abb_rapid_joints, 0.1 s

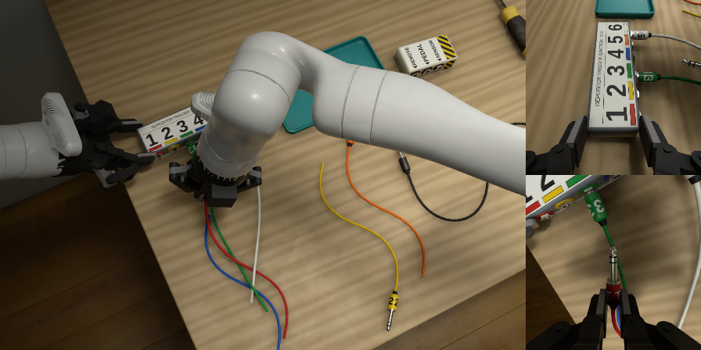R joints 28 59 -27 49 16 65 114, 588 133 64, 3 22 -98, -33 -92 -21, 11. L joints -30 74 -53 58 0 61 93, 706 209 44, 5 -76 -64, -100 -7 0, 50. Camera 336 185 885, 28 -16 -95, -38 -93 4
T_ROB_R: MoveAbsJ [27.9,59.4,-27.0,49.2,16.1,65.3,114.2], vmax, fine, tool0;
T_ROB_R: g_MoveTo 11.0;
T_ROB_L: MoveAbsJ [-29.5,74.0,-53.1,58.5,0.3,61.1,93.0], vmax, fine, tool0;
T_ROB_L: g_MoveTo 49.5;

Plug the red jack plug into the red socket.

T_ROB_R: MoveAbsJ [25.4,60.8,-30.8,48.8,16.0,62.7,123.6], vmax, fine, tool0;
T_ROB_R: g_MoveTo 0.0;
T_ROB_L: MoveAbsJ [-29.5,74.0,-53.1,58.4,0.3,61.2,93.0], vmax, fine, tool0;
T_ROB_L: g_MoveTo 39.5;
